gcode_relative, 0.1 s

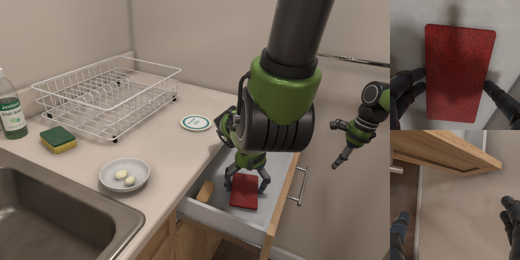R 388 -273 121, 60 -17 -78, 66 -43 61, 126, tips 0 -75 146, 12 74 147, -12 74 147. L 371 66 24, 0 0 -100, -49 -87 0, 81, tips 0 49 145, 12 -49 146, -12 -49 147. Camera -201 451 623, 81 -29 -51, -31 -95 5

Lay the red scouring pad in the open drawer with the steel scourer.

T2 G91 G1 X0.0 Y0.0 Z0.0 A0.0 B0.0 C0.0 S80.4
T2 M100 (thumb) 0.0 1.3 -0.1
T2 M100 (middle) 0.0 -1.4 -0.1
